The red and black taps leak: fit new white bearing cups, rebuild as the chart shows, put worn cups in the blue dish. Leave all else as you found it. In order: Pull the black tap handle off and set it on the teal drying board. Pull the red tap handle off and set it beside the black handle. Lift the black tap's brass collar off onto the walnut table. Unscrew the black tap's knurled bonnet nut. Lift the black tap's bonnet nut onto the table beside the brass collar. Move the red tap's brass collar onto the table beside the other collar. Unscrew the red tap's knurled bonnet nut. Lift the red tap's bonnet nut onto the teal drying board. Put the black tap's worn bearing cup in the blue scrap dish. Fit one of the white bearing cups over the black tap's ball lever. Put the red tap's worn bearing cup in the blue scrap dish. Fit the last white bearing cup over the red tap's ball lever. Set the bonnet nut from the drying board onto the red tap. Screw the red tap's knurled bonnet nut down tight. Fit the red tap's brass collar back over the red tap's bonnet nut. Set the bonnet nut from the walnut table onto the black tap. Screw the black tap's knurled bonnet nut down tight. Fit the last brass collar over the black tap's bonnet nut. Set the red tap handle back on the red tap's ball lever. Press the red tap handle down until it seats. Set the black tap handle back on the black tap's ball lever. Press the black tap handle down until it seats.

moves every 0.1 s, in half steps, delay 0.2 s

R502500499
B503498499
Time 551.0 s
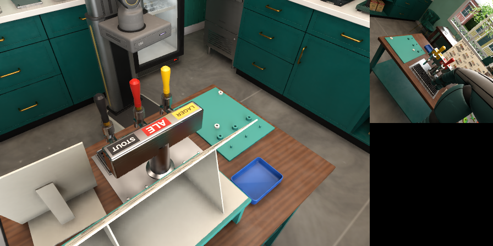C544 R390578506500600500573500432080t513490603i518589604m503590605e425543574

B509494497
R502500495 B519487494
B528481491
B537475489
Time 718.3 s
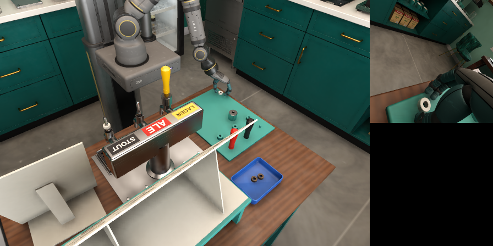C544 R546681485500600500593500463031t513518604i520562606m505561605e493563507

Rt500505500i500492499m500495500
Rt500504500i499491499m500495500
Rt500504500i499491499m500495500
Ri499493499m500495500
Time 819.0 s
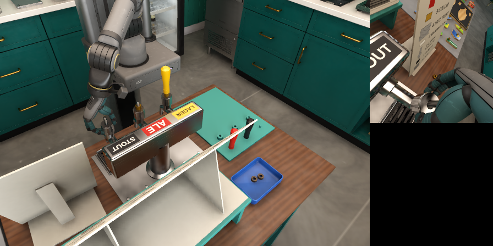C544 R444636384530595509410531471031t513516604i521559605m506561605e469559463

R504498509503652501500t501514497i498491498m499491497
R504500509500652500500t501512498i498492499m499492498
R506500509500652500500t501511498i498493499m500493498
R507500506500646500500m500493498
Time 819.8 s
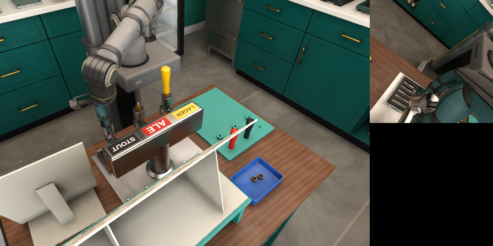C544 R444636385511595472465530589032t513516605i520559606m505560605e472573451

Rt500513497i499492498m500493498
Rt500515497i498491498m500492498
Rt500512498i499493498m500494498
R500498500500494500500t500504500i499498500m500498500
R500498500498488501500t500499500i500501500m500501500
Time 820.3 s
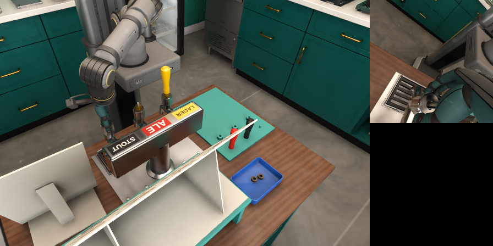C544 R444636385510595472467530589031t513516604i520559606m505560605e472574450

R500498500498472501500t500499500i500502500m500502500
R499500498499452498500t500498500i500502500m500502500
R497500497499418498500t500498500i500503500m500503500e515482522
R496500495500386500500t500495500i500507500m500506500
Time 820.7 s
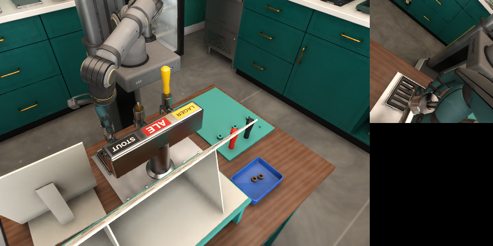C544 R444636385514595473457531585035t513513605i521561606m505562605e472572451

R495498493500362500500i500507500
R495498493501352502500t500498500
R497498493501348502500i499502500
R500500494499348503500
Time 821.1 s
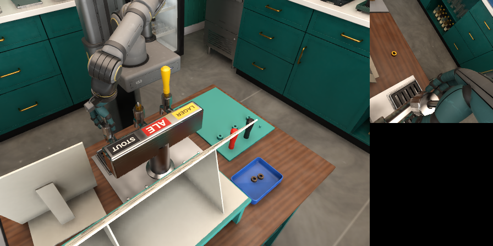C544 R444636384530595490410531530046t513509605i521569606m505568605e474567457

R502500495500346500500
R504500494500346500500
R504498494500346500500
R506498493498346501500
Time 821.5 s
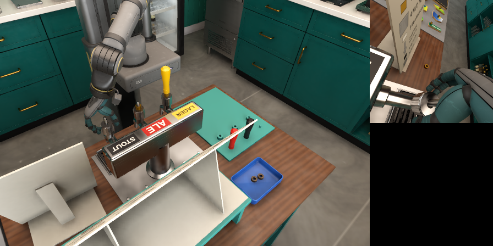C544 R444636384529595513413532463046t513510605i520569606m505568605e469558463

R507498495498346501500t499501500
R507498495498348501500
R506498498498348501500
R506496498497348499500
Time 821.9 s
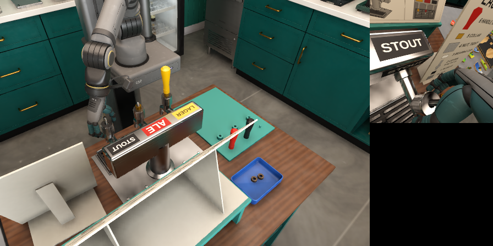C544 R444636384510595530470532410045t513510605i520569606m505568605e458553466

R506496500497346499500
R505498502496346495500
R504498505491346489500
R502498506485346480500
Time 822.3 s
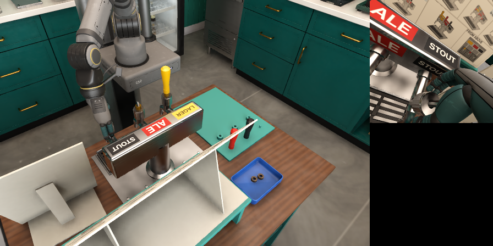C544 R444636384482595525555531422045t512511605i520569606m505568605e448553463

R500496506485346469500
R498496505489346463500
R497498503497346460500
R494498502503354460500
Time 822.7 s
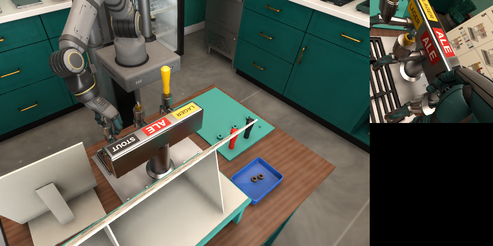C544 R445635384483598505596518479045t512511605i520569606m505568605e439558457

R494500502505394470500
hold
hold
hold
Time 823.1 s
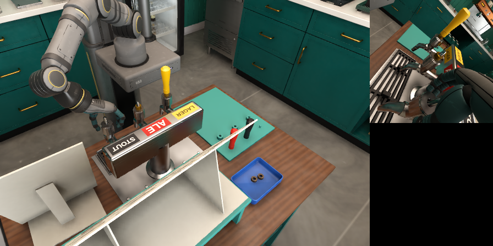C544 R444635384500600500590500543045t512511605i520569606m505568605e433572446

hold
hold
R502500499t500503500i500497500m500497500
Rt500505500i500495500m500495500
R502500499500506500500m500495500
